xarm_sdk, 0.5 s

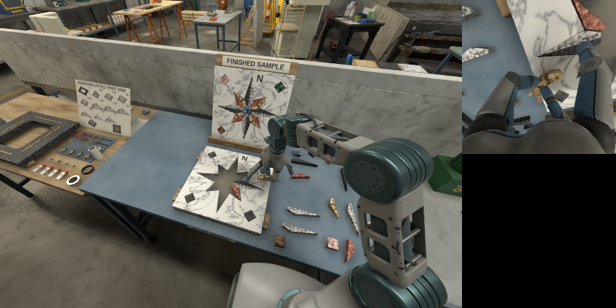R 489 167 82, 0 0 -100, 88 48 -1, 10, tips 0 -12 157, 98 0 156, 0 16 157, -99 0 156. Base. Camera 16 187 693, 65 21 -73, 30 -95 0
arm.set_servo_cartesian([488.7, 166.7, 82.1, -179.7, 0.1, 118.7])
arm.set_gripper_position(50)
arm.move_thumb(0.0, -12.4, 156.6)
arm.move_index(97.6, 0.0, 155.5)
arm.move_middle(0.0, 16.2, 156.7)
arm.move_ring(-98.9, 0.0, 155.5)
base.move(0.0, 0.0, 0.0)

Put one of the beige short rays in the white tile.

arm.set_servo_cartesian([491.2, 262.6, 73.5, -180.3, 0.0, 143.4])
arm.set_gripper_position(0)
arm.move_thumb(0.0, -3.6, 151.8)
arm.move_index(97.7, 0.0, 155.5)
arm.move_middle(0.0, 2.2, 149.7)
arm.move_ring(-98.5, 0.0, 155.7)
base.move(0.2, 0.0, 0.0)
